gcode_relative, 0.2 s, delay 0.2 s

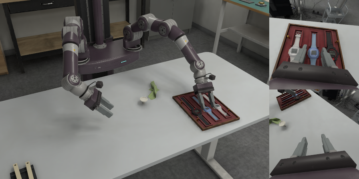R 596 -233 114, 36 63 -69, 87 -49 1, 50. L 720 275 35, 71 -16 -68, -21 -98 1, 50. Base. Camera 1473 -605 869, -72 41 -56, 49 87 1

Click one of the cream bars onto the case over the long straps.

T2 G91 G1 X-7.3 Y1.2 Z35.7
